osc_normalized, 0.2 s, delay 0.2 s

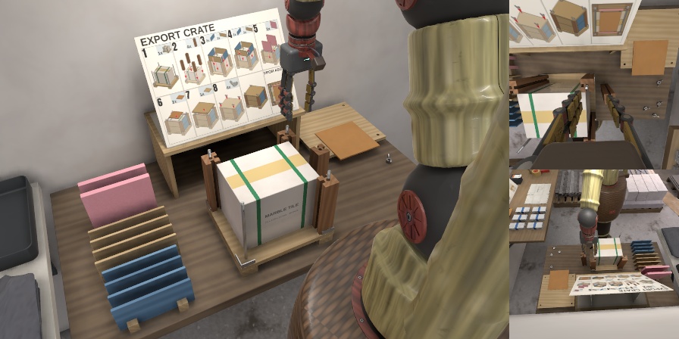R 578 -336 311, 1 0 -100, -26 -96 0, 52. Base. Camera -40 346 917, 57 -48 -67, -67 -75 -3

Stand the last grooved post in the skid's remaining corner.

[-0.116, -0.081, -0.206, 0.005, -0.002, 0.030, 0.21, 0.000, 0.000, 0.000]
